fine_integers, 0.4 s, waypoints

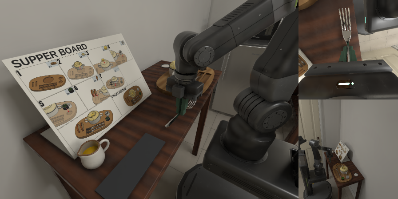R 283 123 42, 0 0 -100, -99 11 0, 7. Base. Camera 122 530 365, 50 -67 -54, -81 -59 -2
28328,12281,4188,-20959,23343,34,671,0,0,0

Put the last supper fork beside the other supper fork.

31283,5673,7230,-13347,28460,-36,0,-4,1,1
